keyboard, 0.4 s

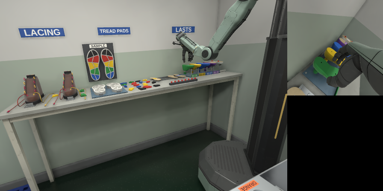R 435 132 1491, 0 100 8, 84 -4 54, 58, tips 20 17 149, 31 95 150, 9 95 150, -13 48 79. Base. Camera 1111, -2 31 95, 100 7 0

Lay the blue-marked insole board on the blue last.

> a78 f42 s31 k1 q1 x1
